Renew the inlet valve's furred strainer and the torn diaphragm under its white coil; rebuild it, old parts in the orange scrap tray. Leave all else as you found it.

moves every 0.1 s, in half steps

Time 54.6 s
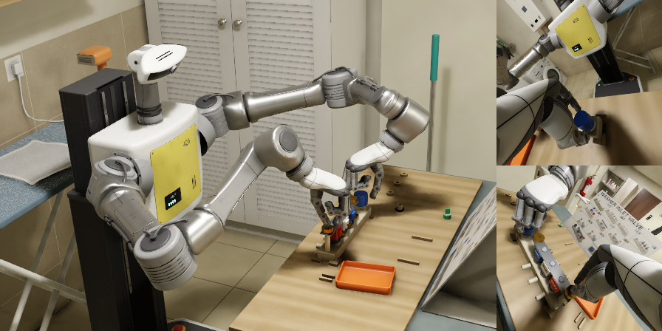C525 R535712623504600500600496501000t517541634i518560635m507547581r489544572e446695566 L558721671496600499600504507027t514479634i516420636m507453580r489457571e554676750

hold
hold
L498500501
Lt500499501i500502500
Lt501496501i500505500
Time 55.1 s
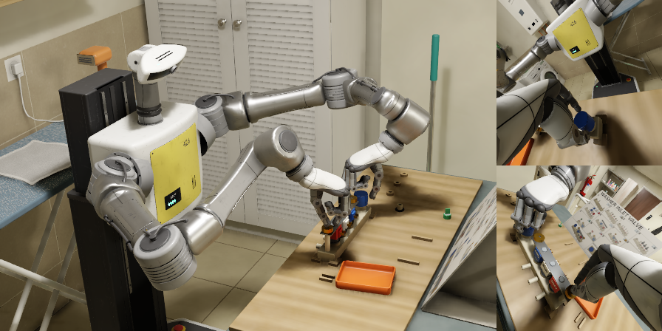C525 R535712623504600500600496501000t517541634i518560635m507547581r489544572e446695566 L558721671496600500600504505026t514479634i516421636m507453580r489457571e554676749

L498498501500498500500i500505500
L498498501500496500500t501494500i500506500
L499498503500494500500t501495500i500506500
L499498503500490500500t501495500i500506500
L498498501499486498500t500498499i499502499
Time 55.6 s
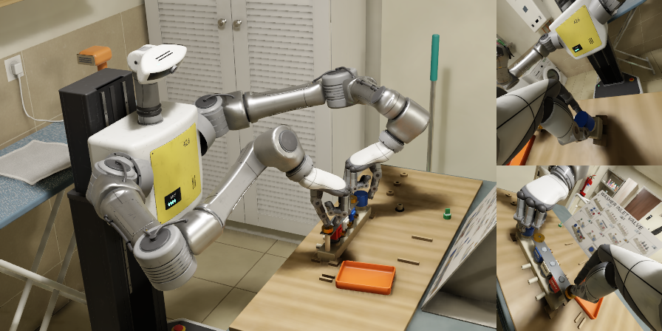C525 R535712623504600500600496501000t517541634i518560635m507547581r489544572e446695566 L558720671496600500599504511017t515474635i517427636m507453580r489457571e555676750

L498500501499478498500t501493498i501507498m500500499r500500499
L498500501500470500500t501487497i501512497m500500496r500500497
Rt500498500 L499498503500454500500t501484496i502515496e499490542
L499498503500440500500t501485496m500500497r500500497
L499496503498424501500t501484496m500500497r500500497
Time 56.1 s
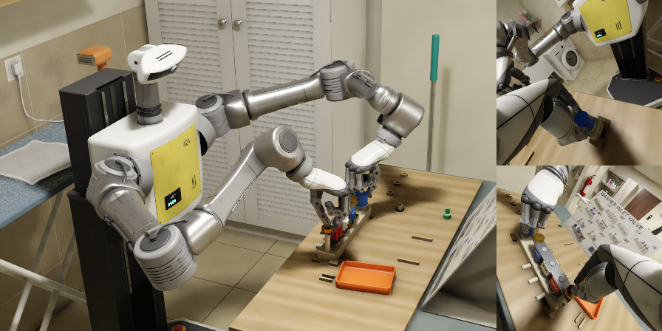C525 R535712623504600500600496501000t517541634i518560635m507547581r489544572e446695566 L558721671497600499588503547016t515472634i517428635m507453576r489457568e554674759

L499498503498412501500t501485496m500500497r500500497e486476587
L499498503497406499500t501485496m500500497r500500497
L496496502497406499500t501485496m500500497r500499497e472454580
L498498501497406499500t501485497m500500497r500499497
Rt500499501 L498498501497406499500t501485497m500500497r500499497
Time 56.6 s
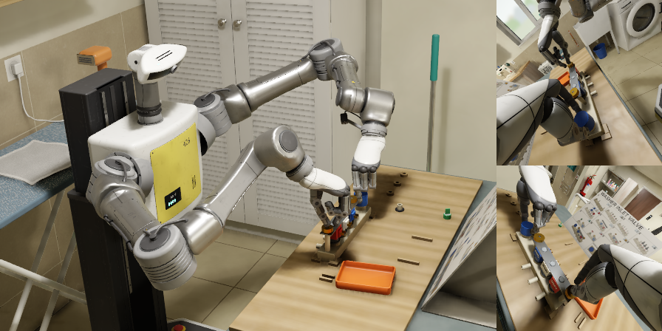C525 R535712623504600500600496501000t517541634i518560635m507547581r489544572e446695566 L558721671498600498525503597016t515473634i517429635m507453571r489456563e548664780

L496496502497410499500t501485496m500500497r500499498
Rt500499501 L496498502499414498500t501485496m500499498
L496498500499412498500t501485496m500499498r500498499e486470502
Rt500499500 L496498500497410497500t501485496m500499499
L496498500497408497500t501485496
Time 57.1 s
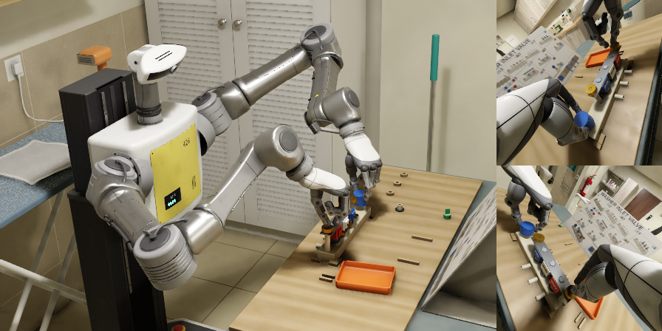C525 R535712623504600500600496501000t517541635i518560635m507547581r489544572e446695566 L558721672501600497456503590016t515472634i516429635m507452568r489454561e543655784

L497498497499406498500t501485496
L497496497499406498500t501485496e509478426
L497496497501406497500t501485496
L497496497501406497500t501485496
L497496497502406499500t500485496e495468389
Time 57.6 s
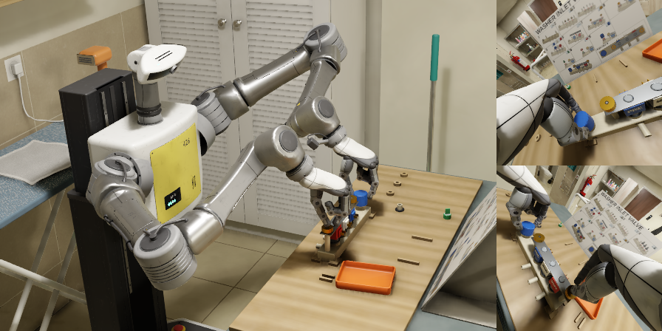C525 R535712623504600500600496501000t517541634i518560635m507547581r489544572e446695566 L558721672503600498402503520016t515473634i516429635m507452568r489453560e545650767

L497496497502406499500t500485496
L497496497504406498500t500485496
L497496497504418498500t500485496
Rt500500501 L497496497504434498500t500485497e485488421
L497496497502452499500t500485497
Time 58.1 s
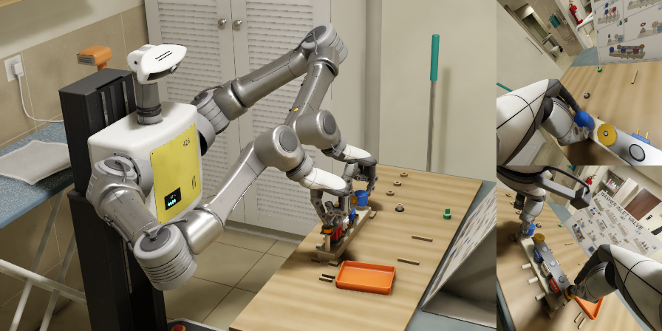C525 R535712623504600500600496501000t517541635i518560635m507547581r489544572e446695566 L558721672503600501413503452016t515472634i516428635m507452568r489453560e542645745

L498496496502470499500t500485497
Rt500499500 L499498498502484499500t500486497i502515496
L499498498t500486497
Lt500486497
Lt500486497
Rt500499500 L498498501t500486496i503516496
Lt500486496
Lt499486497
Lt499486497
Rt500499500 L498498501t499486497
Rt500498500 Lt499486496
Lt499486496
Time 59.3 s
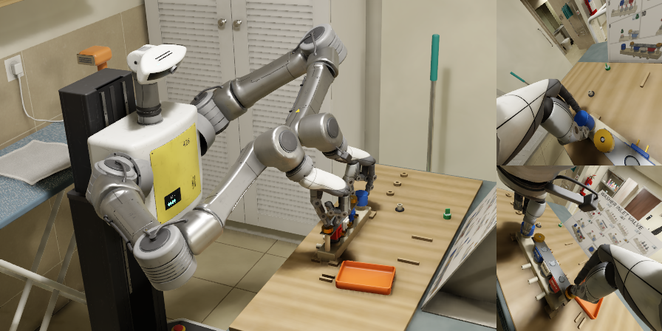C525 R535712623504600500600496501000t517541634i518560635m507547581r489544572e446695566 L558721672503600502418504443016t515472634i517428636m507452568r489453560e541644741

Lt499486496
Lt499486497
L500498500500502500500t499492498i501509498
L499498498500506500500t500499500i500501500
L499498498500520500500t500501500i500499500
Rt500499501 L499498498500544500500
L500498500498570501500t500501500i501500500
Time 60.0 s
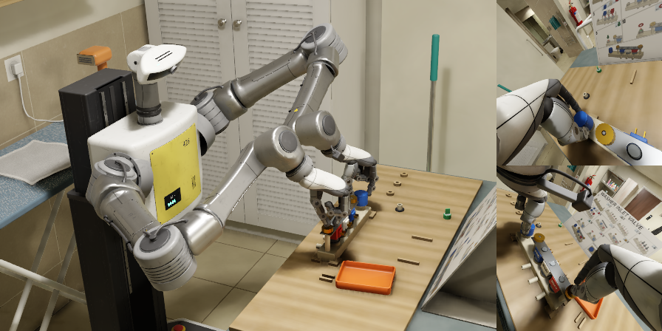C525 R535712623504600500600496501000t517541634i518560635m507547581r489544572e446695566 L558720671503600502410504456018t515473634i516426636m507452568r489453560e542645744

L499498503498590501500t500501500i500499500e518520590
L500500504498604501500t499504500i500496500
L499500503497608499500t499506499i500493499m500501505r500502505e512534617
L499500503497608499500t499506500i500495500m500501506r500501506
L497498503498608501500t500502500i500498500m500500506r500501506
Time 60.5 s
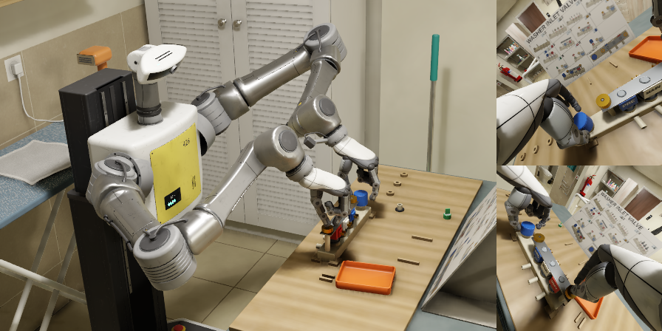C525 R535712623504600500600496501000t517541634i518560635m507547581r489544572e446695566 L558721671503600499413503550028t514480634i517419636m507453573r489455565e545651769

L500498504498610501500m500500507r500501505e493532593
L502498504498606501500r500502505
L501498502496600502500m500501504
L501498502497592503500m500500502
L502496499496586502500e513524499
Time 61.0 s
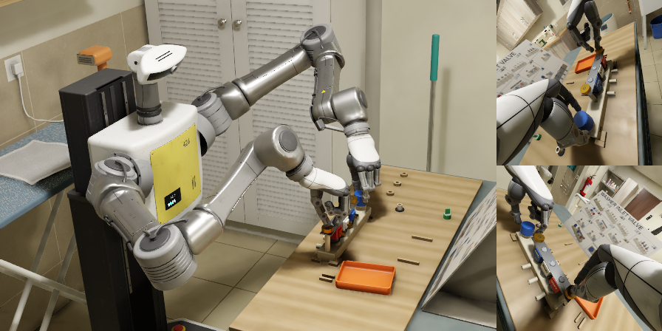C525 R535712623504600500600496501000t517541635i518560635m507547581r489544572e446695566 L558721672501600498477503597027t514479634i517419636m507453579r489457571e543655784

L501496497498588501500e533566486
L500498500501596502500
L496500502502604504500
L495496498500608504500
Rt500499500 L495498498500610504500
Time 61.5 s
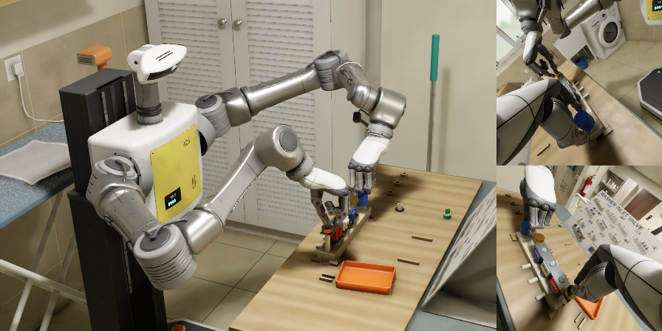C525 R535712623504600500600496501000t517541635i518560635m507547581r489544572e446695566 L558720671498600497566504575027t514479634i517419636m507453580r489457571e551671775

L496498500502610504500e524542385
L496498500503600501500
Rt500499500 L495498498503586501500
L496500500503564501500e501506421
L498500501503540501500
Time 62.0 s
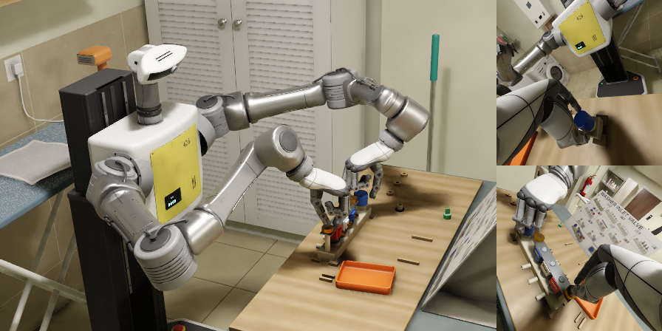C525 R535712623504600500600496501000t517541634i518560635m507547581r489544572e446695566 L558721671496600498599504515027t514479634i517419636m507453580r489457571e555678752

L498498501503522501500e495488467
L496498502
L498496501502502499500
L498498501
Rt500499500 Li500501500
